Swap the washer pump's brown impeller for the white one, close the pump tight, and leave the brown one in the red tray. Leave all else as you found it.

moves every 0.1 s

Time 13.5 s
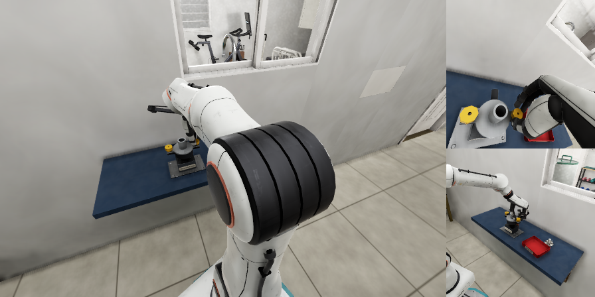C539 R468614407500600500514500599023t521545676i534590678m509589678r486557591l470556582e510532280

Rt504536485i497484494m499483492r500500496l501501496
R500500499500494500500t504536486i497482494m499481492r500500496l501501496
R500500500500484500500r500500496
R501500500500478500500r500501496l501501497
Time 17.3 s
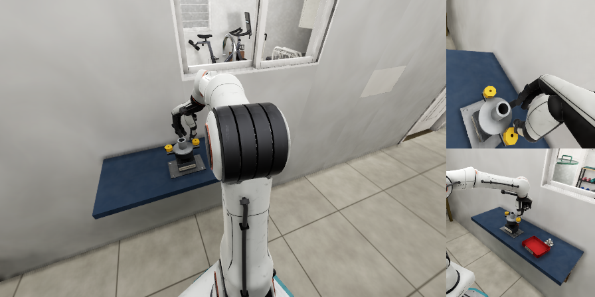C539 R457615413500600500421500561034t519544674i533599677m509599678r486557594l470556584e507535298

R505499477t509495501
R515500483t505492502
R521501493t501489503
R522500503t496488503
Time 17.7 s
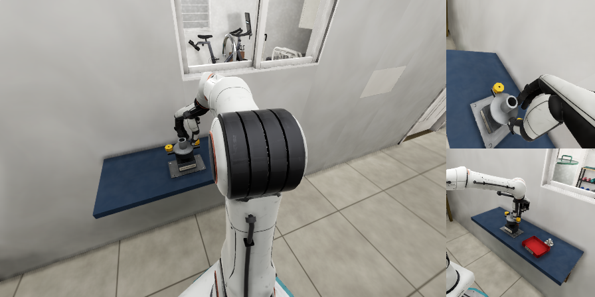C539 R462614408499600500422499562039t532539676i533599677m509599678r486557594l470556584e509533291

R516500513t492489502
R509501520t489492501
R498502521t489500499
R488502517t491507499
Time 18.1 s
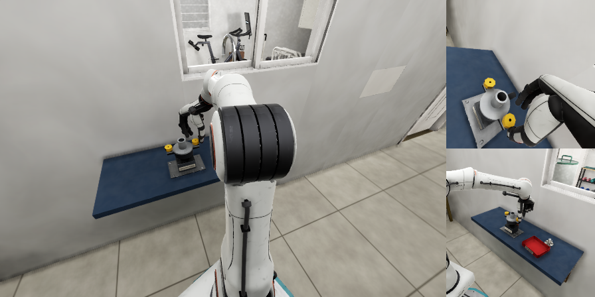C539 R464614415500600500422500562057t520521678i533599677m509599678r486557594l470556584e508534297

R480501507t494512499
R477501496t500514499
R483500485t506512499
R491500477t512510500
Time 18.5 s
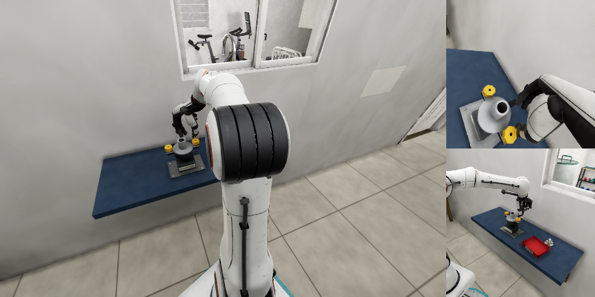C539 R457614414501600500421500561035t509543674i533599677m509599678r486557594l470556584e507535298

R503500475t514501501
R514500480t513491503
R521501492t508485503
R523501502t501481504
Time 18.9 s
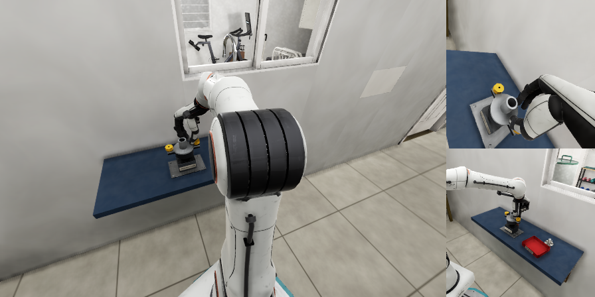C539 R462614408499600500422499562034t533544675i533599677m509599678r486557594l470556584e509533291

R518501513t495482503
R511501520t491485502
R499502521t490495500
R488502517t489504499
